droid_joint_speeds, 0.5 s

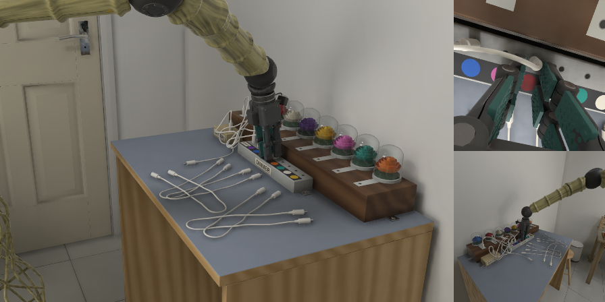R joints 100 20 52 78 -79 -51 42, 903 -64 61, 17 4 -98, 21 -98 0, 18. Torso joints 713. Base. Camera 460 -1414 591, 22 91 -35, 97 -23 1

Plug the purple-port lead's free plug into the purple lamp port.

[0.03, 0.03, 0.02, 0.06, -0.02, -0.03, 0.03, 0.80, 0.001, 0.000, 0.000, 0.000]
